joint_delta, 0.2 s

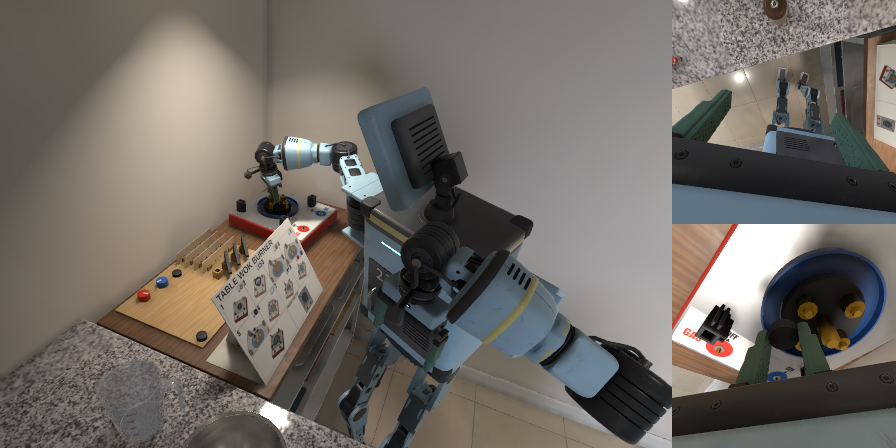R joints 91 127 -90 82 -90 92 -35, -5 -766 1038, -20 4 -98, -17 -99 0, 31. L joints 134 41 -84 112 125 -105 78, 326 166 1287, 0 0 -100, 0 -100 0, 110. Torso joints 506. Base. Camera 761 402 1825, -59 -60 -54, -76 65 10

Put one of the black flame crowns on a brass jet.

R489507521403486500333490 L502500501500501499501500 T499 B500500500
